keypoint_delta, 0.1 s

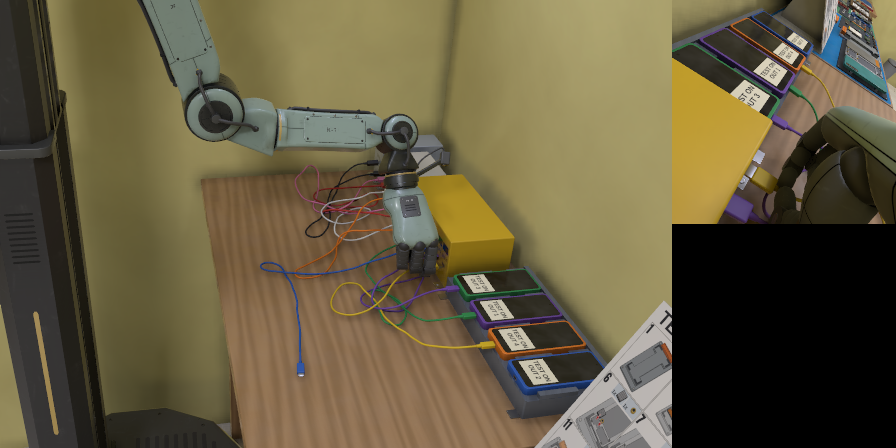R 196 794 1243, 6 99 12, 20 10 -98, 0, tips 22 48 129, 26 64 131, 8 54 78, -13 51 70. Base. Camera 830, 2 49 87, 100 -5 0

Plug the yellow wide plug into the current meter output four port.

R504501501500500501500500501t503519489i503483488m500500500r500500499 B500500500
